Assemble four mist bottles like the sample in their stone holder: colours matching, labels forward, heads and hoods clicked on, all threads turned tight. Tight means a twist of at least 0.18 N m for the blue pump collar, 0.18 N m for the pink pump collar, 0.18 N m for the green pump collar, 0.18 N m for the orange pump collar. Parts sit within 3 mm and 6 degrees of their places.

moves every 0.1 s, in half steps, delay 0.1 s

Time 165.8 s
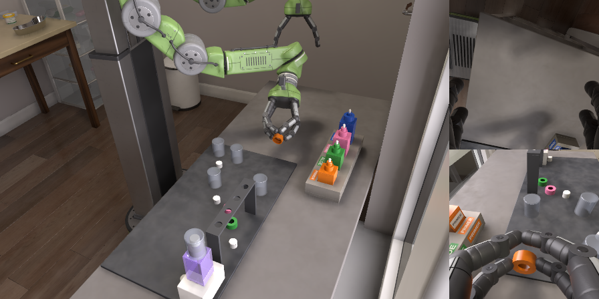C536 R531644467476559423405500530000t518492643i518505642m482519646r482480647e469599508 L557621575497598483598500483126t518574647i518426647m482426647r482574647e486582594

R553462410582520467500
R549466412582520462500t500496501i500505501m500492497r500509497
R548472410580520459500t500504498i500495497m500485495r500516495
R547476408577520458500t500510496i500487494m500479492r500522492
R545486409569518460500
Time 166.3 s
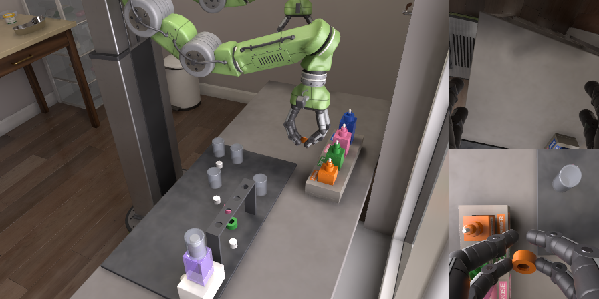C536 R545637446492599487412499547003t518489644i518509643m482520646r482480647e480592488 L557621575497598483598500483126t518574647i518426647m482426647r482574647e486582594

R542496415560516463500i500493497
R533514438544512468500t500497501i500503502m500489497r500512496
R519526463529508478500t500493503i500509504m500495499r500506499
R507522487514504488500r500506498
R502508499t500499500i500501500m500489496r500512496
